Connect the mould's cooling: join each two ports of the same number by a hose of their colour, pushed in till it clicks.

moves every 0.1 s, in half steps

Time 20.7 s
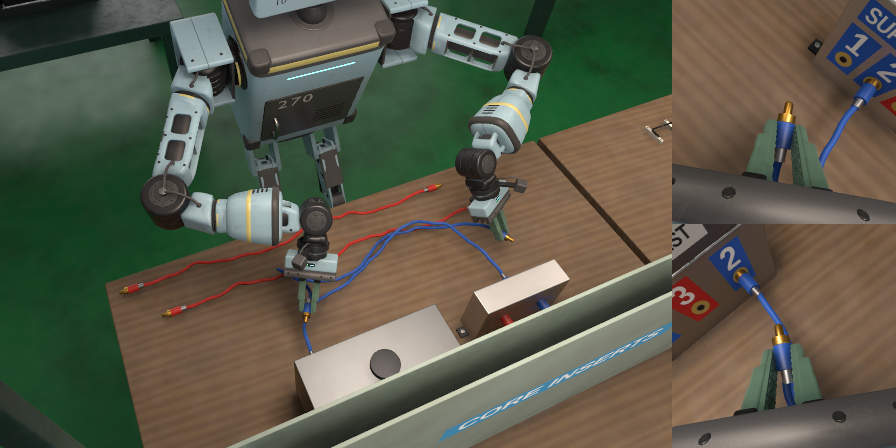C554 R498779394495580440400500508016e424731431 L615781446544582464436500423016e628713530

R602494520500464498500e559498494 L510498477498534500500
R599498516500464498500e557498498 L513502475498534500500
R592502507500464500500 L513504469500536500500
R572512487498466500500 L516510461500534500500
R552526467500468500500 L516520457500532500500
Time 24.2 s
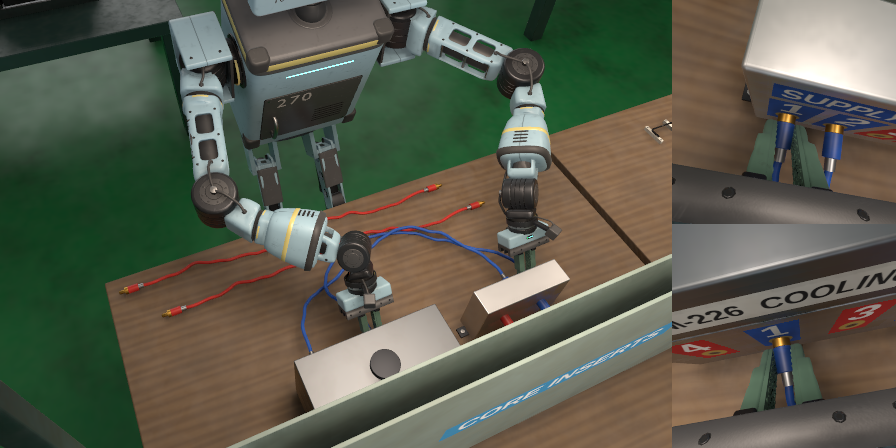C554 R533785378523581447408500460016e448732431 L625787420522584450408500461016e623716520

R503500486 L507500487e502494502
R500500496 L502502496
R498500504 L498502502
R497500506 L498502504
hold
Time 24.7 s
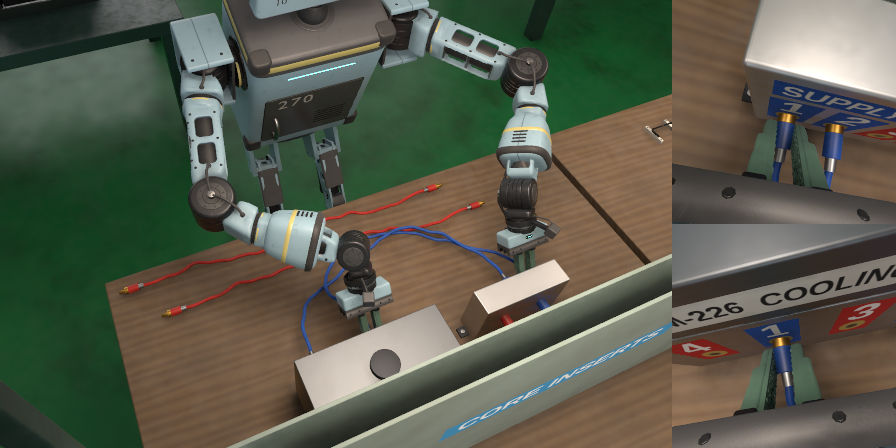C554 R533785378524579444408500460016e446733431 L625788420522582448408500461016e624715521

hold
R500498502500500500500 B500500500
hold
hold
hold
R500498502500500500517 L498500502500500500517
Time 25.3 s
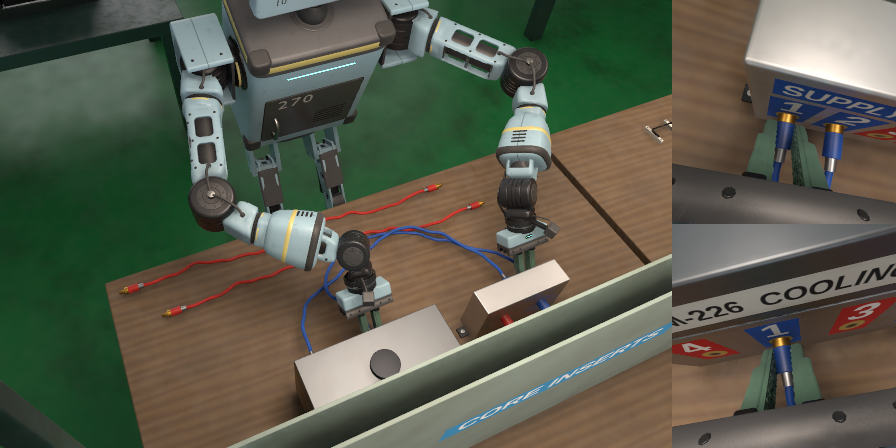C554 R533785378524579444408500460016e446733431 L625788420522582447408500461016e624716521

hold
hold
hold
R498500500
R493490511 L495488510
